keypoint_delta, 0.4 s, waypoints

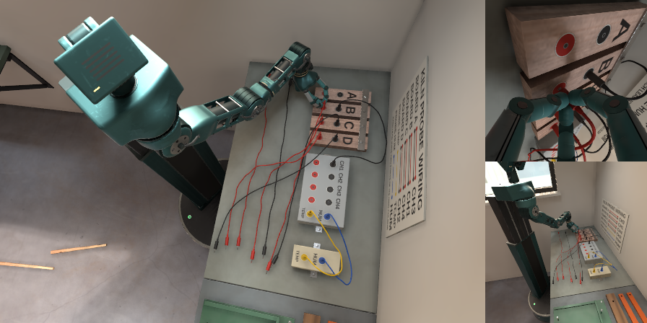R 145 1190 664, 53 70 -48, 53 -72 -45, 2, tips 0 -5 150, 10 6 151, -10 6 151. Base. Camera 1247, -13 93 34, 99 14 0

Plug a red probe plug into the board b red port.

R500514500487516510511485491t500502499i464479466m535480466 B500500500
